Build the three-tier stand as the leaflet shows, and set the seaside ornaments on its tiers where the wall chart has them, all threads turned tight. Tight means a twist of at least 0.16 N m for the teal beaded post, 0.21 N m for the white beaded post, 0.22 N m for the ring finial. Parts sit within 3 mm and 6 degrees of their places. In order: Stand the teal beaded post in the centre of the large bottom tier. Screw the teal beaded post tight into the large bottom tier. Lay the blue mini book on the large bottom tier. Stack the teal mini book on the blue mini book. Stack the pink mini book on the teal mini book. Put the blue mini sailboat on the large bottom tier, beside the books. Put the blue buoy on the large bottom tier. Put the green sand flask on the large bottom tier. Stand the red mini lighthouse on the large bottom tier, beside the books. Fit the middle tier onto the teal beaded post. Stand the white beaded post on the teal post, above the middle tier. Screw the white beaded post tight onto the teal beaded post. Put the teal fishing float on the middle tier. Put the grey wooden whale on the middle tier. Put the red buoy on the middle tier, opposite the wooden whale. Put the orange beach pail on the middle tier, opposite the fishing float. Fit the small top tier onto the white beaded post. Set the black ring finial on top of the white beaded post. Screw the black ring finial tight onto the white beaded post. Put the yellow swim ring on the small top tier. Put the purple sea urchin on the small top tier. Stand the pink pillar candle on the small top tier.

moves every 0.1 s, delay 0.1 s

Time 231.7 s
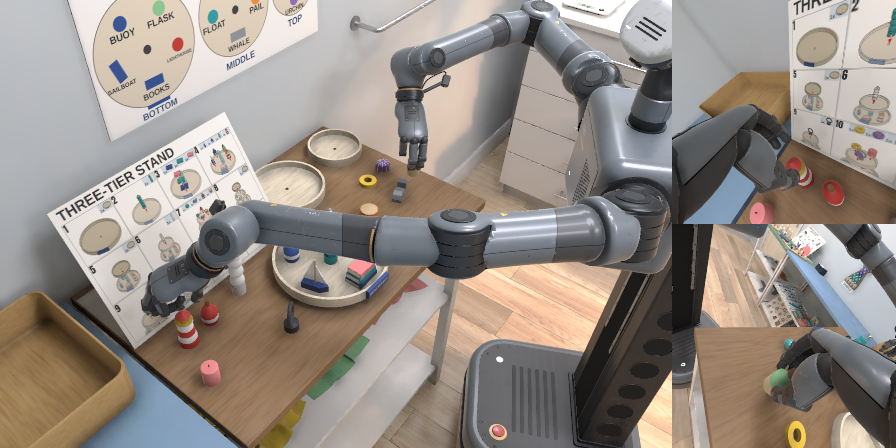C543 R538722541500600500500500400023t517528623i525568624m506567625r486543557e613669607 L427717432493598520595500531042t516483624i526424624m506424625r487460566e544667417

R461498468500505500500t501510497
R461499468500505501500
R461499469500504501500t501510498
R461499469500504501500
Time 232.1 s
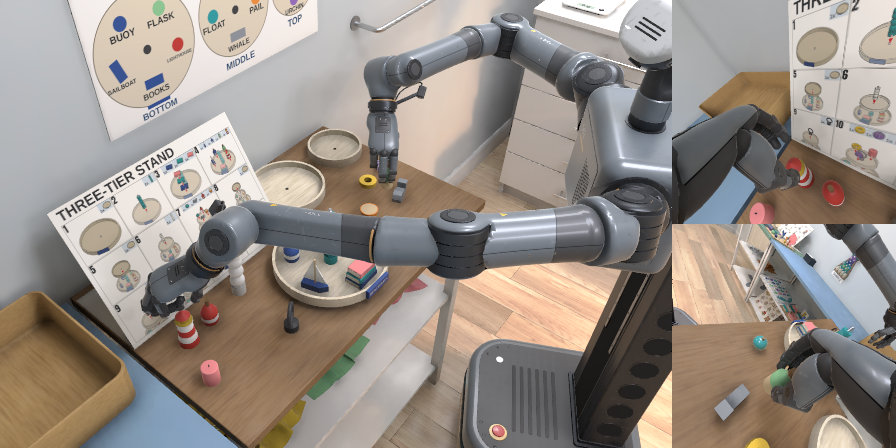C543 R524722528500600500493500400023t517528623i525568624m506567625r486543557e595673598 L427717432493598520595500531042t516483624i526424624m506424625r487460566e544667417

R461499468500505501500e467501473
R461500468500505501500e468499469
R461501469500505501500
R462505469500505501500
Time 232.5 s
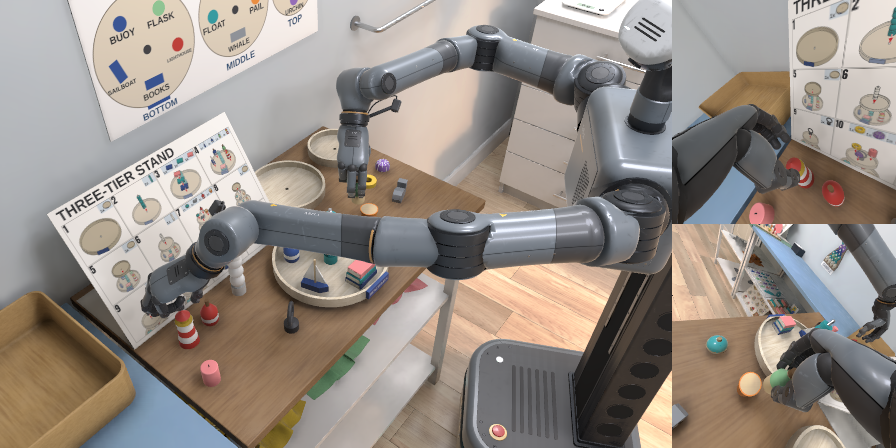C543 R507721514501600500487500401023t517528624i525568624m506567625r486543557e580674583 L427717432493598520595500531042t516483624i526424624m506424625r487460566e544667417

R463509471500505501500
R469512476500504502500
R478512482
R488508491500501501500
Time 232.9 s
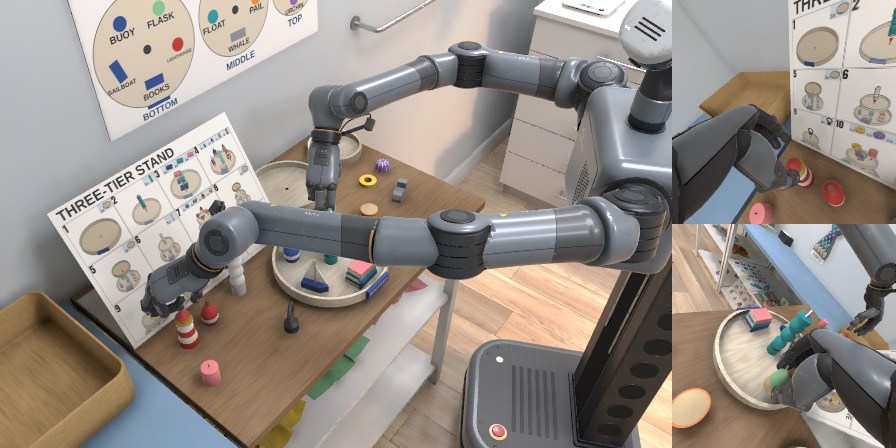C543 R492726502501600500481500402023t517528624i525568624m506567625r486543557e571677568 L427718431493598520595500531042t516483624i526424624m506424625r487460566e544667417

R496503498500501501500
hold
hold
R500500500
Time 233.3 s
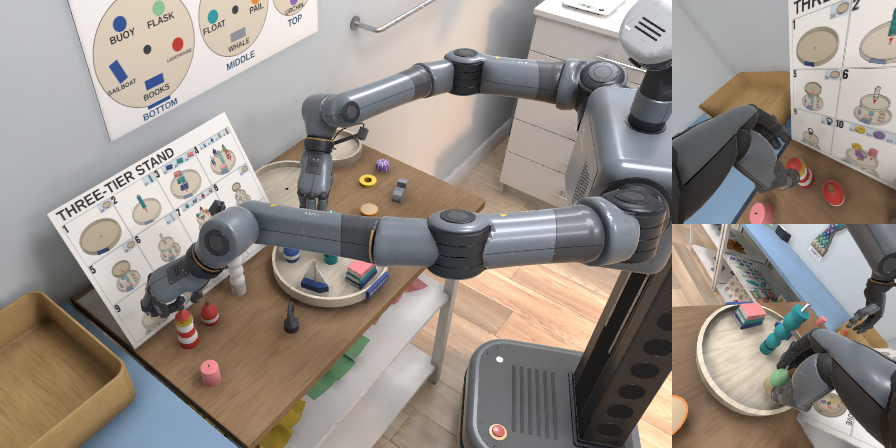C543 R491727501500600500480500402023t517528624i525568624m506567625r486543557e571677567 L427717432493598520595500531042t516483624i526424624m506424625r487460566e544667417

hold
R500504500
R500511501
R500513501
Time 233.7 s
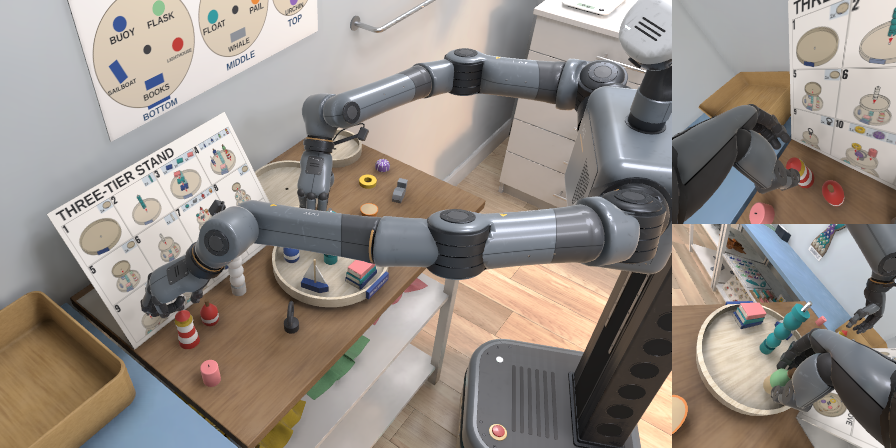C543 R491728501500600500480500402023t517528624i525568624m506567625r486543557e571678567 L427717432494598520595500531042t516483624i526424624m506424625r487460566e544667417

R500511501
R500507500t500505499i500498500m500497499e499499499
Rt500501500i500499500m500499500
Rt500499500i500501500m500501500
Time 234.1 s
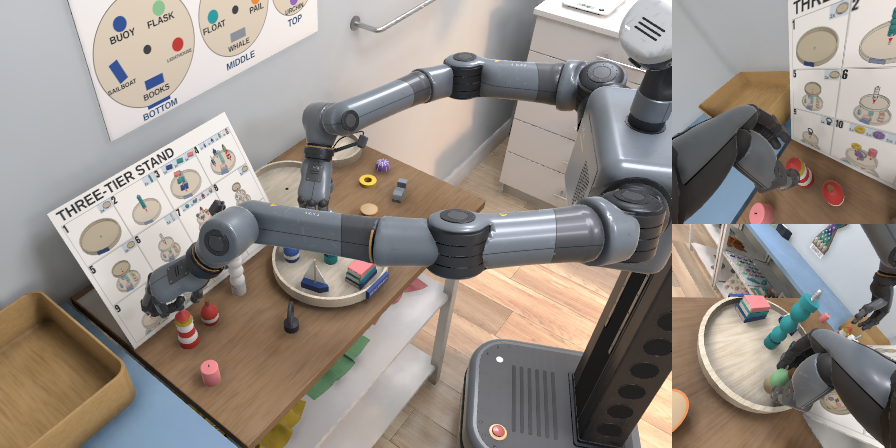C543 R490732501500600500480500402024t516527624i525568624m506567625r486543557e571678567 L427717432493598520595500531042t516483624i526424624m506424625r487460566e544667418

Rt500499500i500502500m500502500
Rt500498500i500503500m500503500
Rt500498500i500503500m500503500
Rt500497500m500503500
